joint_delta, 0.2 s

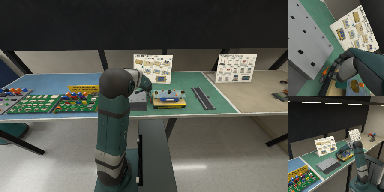R joints 109 20 111 10 -22, -126 -531 73, -24 1 -97, -3 -100 0, 23, tips 15 28 125, 21 66 125, 4 66 125. Torso joints 609. Base. Head -92 43. Camera -62 90 648, -2 -73 -68, -100 3 0

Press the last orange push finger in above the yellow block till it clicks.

R505521506472498501t500500500i500500501m500500500 B500500500
